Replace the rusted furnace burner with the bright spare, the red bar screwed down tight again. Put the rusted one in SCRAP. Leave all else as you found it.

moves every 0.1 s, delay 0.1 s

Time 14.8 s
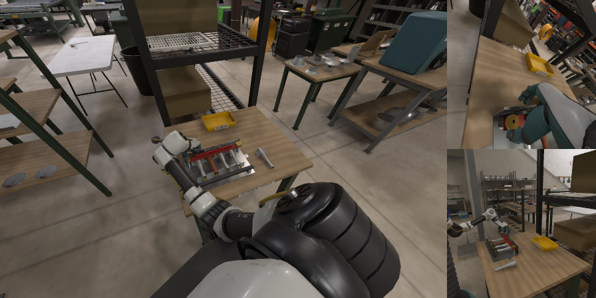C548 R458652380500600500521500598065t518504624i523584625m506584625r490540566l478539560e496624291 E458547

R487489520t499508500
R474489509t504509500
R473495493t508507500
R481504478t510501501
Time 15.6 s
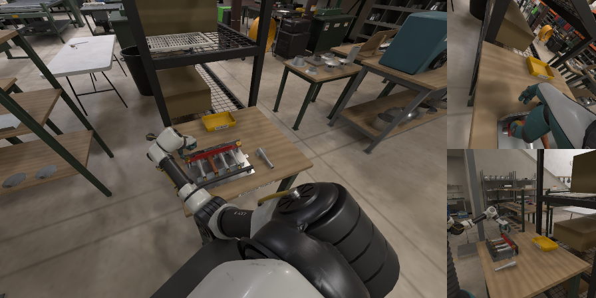C548 R453649380499600501521499598052t518517624i523584625m506584625r490540566l478539560e493622292 E458547

R515506518t497492501
R503501523t492497501
R489497519t491504501
R478494510t492512501
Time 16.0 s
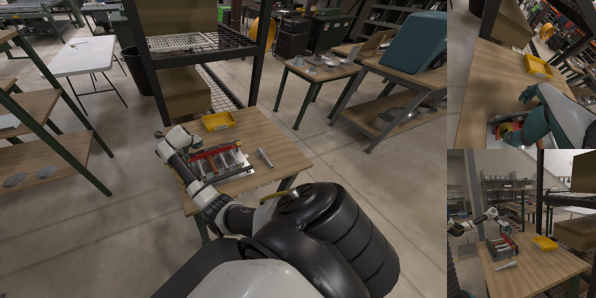C548 R458650384499600499521502598073t520496624i523584625m506584625r490540566l478539560e496622296 E458547

R477496497t498519501
R485504483t503519501
R500509476t503507500
R513510478t506501500
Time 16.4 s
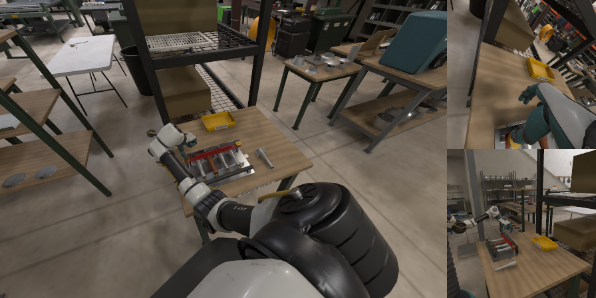C548 R451649383500600500520500598058t510511624i523584625m506584625r490540566l478539560e491620295 E458547

R521510490t505495500
R523509504t502493500
R516507516t498493501
R504503522t495495501
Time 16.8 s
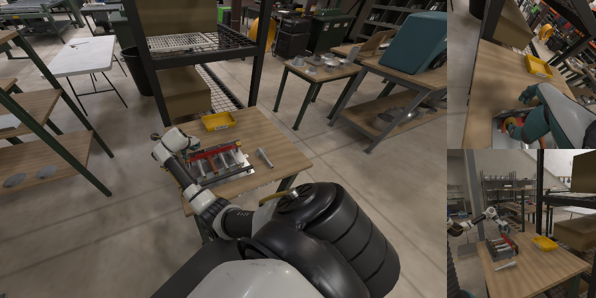C547 R457649381499600500521500598057t520512624i523584625m506584625r490540566l478539560e496624293 E458547

R490500518t494500501
R478496508t495506501
R476499492t499508501
R484505479t500507500
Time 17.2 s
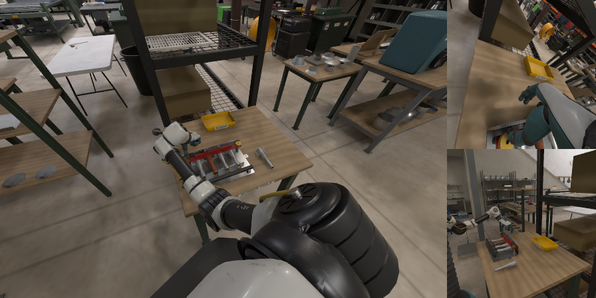C548 R455649386500600499521501598065t513504624i523584625m506584625r490540566l478539560e493620297 E458547

R500509474t502503500
R515510478t504499500
R523509491t504495500
R524509505t502493500
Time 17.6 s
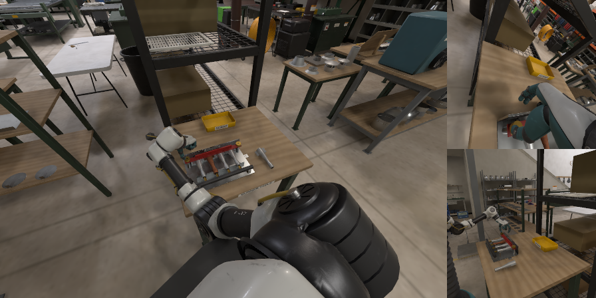C548 R453649380499600500521500598054t514515624i523584625m506584625r490540566l478539560e492622292 E458547

R516506516t499493500
R504500523
R496495518t495504501
R496489508t496511501
